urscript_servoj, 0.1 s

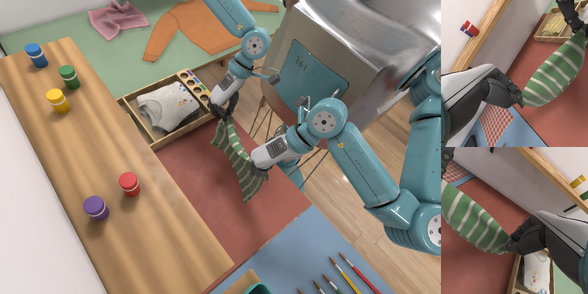R joints 117 25 -121 139 58 -74 131, 353 -84 243, -12 11 -99, 98 -14 -13, 0, tips 16 37 125, 21 50 126, 6 48 126. L joints 66 39 -62 134 50 -99 60, 393 116 267, -11 7 -99, -94 32 13, 0, tips 16 -41 124, 22 -51 126, 6 -45 125. Torso joints 352. Base. Camera 715 248 866, -39 -35 -85, -79 61 11
servoj([2.0418, 0.4379, -2.1124, 2.4214, 1.0100, -1.2883, 2.2827]) # right
rq_move(255) # right
set_thumb([0.016, 0.037, 0.125]) # right
set_index([0.021, 0.050, 0.126]) # right
set_middle([0.006, 0.048, 0.126]) # right
servoj([1.1497, 0.6825, -1.0873, 2.3302, 0.8740, -1.7259, 1.0391]) # left
rq_move(255) # left
set_thumb([0.016, -0.041, 0.124]) # left
set_index([0.022, -0.051, 0.126]) # left
set_middle([0.006, -0.045, 0.125]) # left
set_torso([0.352])
set_base([0.000, 0.000, 0.0000])

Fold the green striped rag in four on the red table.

servoj([2.0719, 0.3897, -2.0826, 2.4059, 1.1229, -1.3410, 2.2829]) # right
set_thumb([0.018, 0.070, 0.110]) # right
set_index([0.019, 0.029, 0.116]) # right
set_middle([0.005, 0.038, 0.120]) # right
servoj([1.1268, 0.6613, -1.0990, 2.3327, 0.8332, -1.7635, 1.1322]) # left
set_thumb([0.018, -0.068, 0.111]) # left
set_index([0.019, -0.031, 0.116]) # left
set_middle([0.005, -0.037, 0.119]) # left
set_base([0.000, 0.000, 0.0001])
